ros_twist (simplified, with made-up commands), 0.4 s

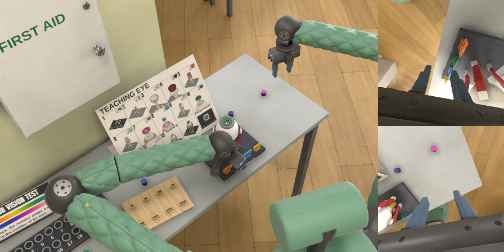R 765 -326 241, 0 0 -100, -1 -100 0, 51. L 530 -23 119, 11 -39 -91, 96 27 0, 40. Base. Camera -231 373 1418, 60 -18 -78, -38 -92 -8

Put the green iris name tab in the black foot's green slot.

finished: true
